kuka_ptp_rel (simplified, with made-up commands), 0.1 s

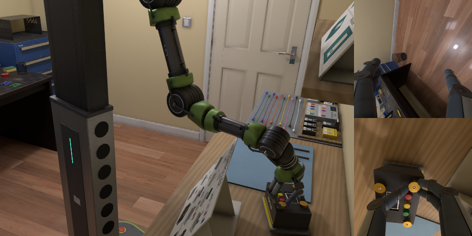R joints 91 14 77 33 -68 121, 126 -737 955, 0 0 -100, -78 62 0, 17, tips 0 -17 145, 12 18 146, -12 16 146. L joints 81 -1 88 0 -83 -46, 216 647 918, 54 41 -74, -62 -40 -67, 126, tips 0 75 145, 12 -74 147, -12 -74 147. Torso joints 822. Base. Camera -751 -1027 1620, 69 59 -41, 66 -75 3

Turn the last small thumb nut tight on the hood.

R: PTP_REL {A1 0.40, A2 2.26, A3 -3.28, A4 1.67, A5 -6.46, A6 -9.86}
R: GRIP(23.3)
R: SET_thumb({thumb_x 0.0, thumb_y -1.6, thumb_z 0.1})
R: SET_index({index_x 0.0, index_y 1.5, index_z 0.2})
R: SET_middle({middle_x 0.0, middle_y 1.6, middle_z 0.0})
L: PTP_REL {A1 0.00, A2 -0.03, A3 0.05, A4 0.00, A5 -0.01, A6 0.00}
